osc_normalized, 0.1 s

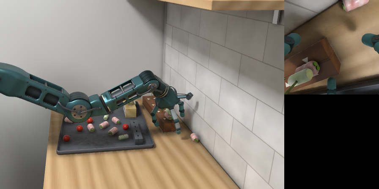R 746 79 49, 27 8 -96, -82 -50 -27, 114, tips 0 -65 152, 56 32 152, -57 33 152. Base. Camera 356 -980 587, 22 91 -35, 97 -24 1

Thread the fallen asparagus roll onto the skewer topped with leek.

[0.003, -0.035, 0.050, 0.002, 0.014, -0.028, -0.54, 0.000, 0.000, 0.000, 0.000, 0.000, 0.000, 0.000, 0.000, 0.000, 0.000, 0.000, 0.000]
